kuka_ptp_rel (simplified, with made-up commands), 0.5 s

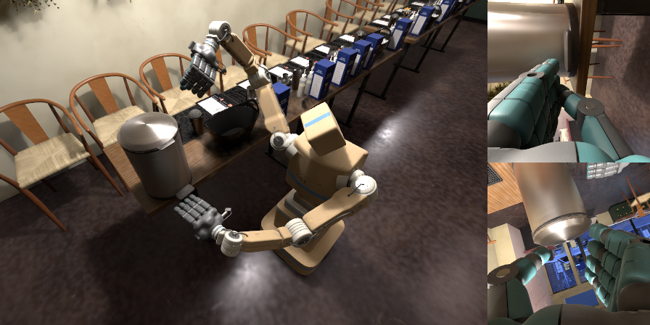R joints 43 140 63 -38 86 102, 436 -515 458, 81 11 -57, 12 93 34, 63, tips 0 -46 180, 43 43 184, 14 43 184, -14 43 184, -43 43 184. L joints 80 -3 54 -104 68 124, 700 -272 54, 6 -98 -17, -1 17 -99, 0, tips 0 -16 179, 43 -26 197, 14 -27 197, -14 -27 197, -43 -26 197. Torso joints 228. Camera 902 283 964, -47 -48 -74, -71 71 -1

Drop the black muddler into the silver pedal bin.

R: PTP_REL {A1 0.00, A2 0.15, A3 0.01, A4 0.12, A5 0.03, A6 0.06}
R: GRIP(64.0)
L: PTP_REL {A1 -0.35, A2 -0.01, A3 0.99, A4 -0.30, A5 0.27, A6 0.65}
L: SET_middle({middle_x 0.0, middle_y -7.9, middle_z 1.1})
L: SET_ring({ring_x 0.0, ring_y -7.9, ring_z 1.1})
